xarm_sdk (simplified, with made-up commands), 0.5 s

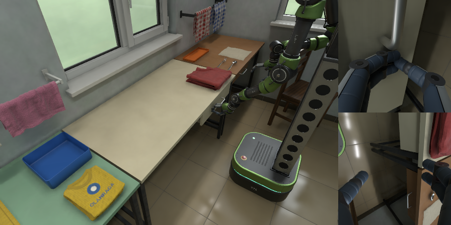R 262 -155 236, 56 0 -83, 83 0 56, 87, tips 0 -53 146, 12 52 147, -12 52 147. L 451 167 36, 88 0 -48, -48 0 -88, 0, tips 0 8 144, 12 0 143, -12 0 143. Base. Camera 16 1336 979, 46 -64 -62, -82 -57 -3
right.set_servo_cartesian([261.9, -155.4, 236.2, 146.2, -0.1, 90.0])
right.set_gripper_position(587)
right.move_thumb(0.0, -52.5, 145.8)
right.move_index(11.5, 51.7, 146.7)
right.move_middle(-11.5, 51.8, 146.6)
left.set_servo_cartesian([451.3, 167.2, 36.0, -118.6, 0.0, -89.9])
left.set_gripper_position(0)
left.move_thumb(0.0, 7.9, 143.8)
left.move_index(11.5, 0.1, 142.8)
left.move_middle(-11.5, -0.1, 142.8)
base.move(0.0, 0.0, 0.0)

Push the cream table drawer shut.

right.set_servo_cartesian([262.2, -155.8, 236.0, 146.3, -0.1, 90.0])
right.set_gripper_position(592)
right.move_thumb(0.0, -52.8, 145.7)
right.move_index(11.5, 52.0, 146.6)
right.move_middle(-11.5, 52.2, 146.6)
left.set_servo_cartesian([468.5, 164.5, 38.2, -118.1, -0.1, -90.1])
left.set_gripper_position(2)
left.move_thumb(0.0, 8.9, 143.8)
left.move_index(11.5, -6.0, 145.8)
left.move_middle(-11.5, -5.5, 146.0)
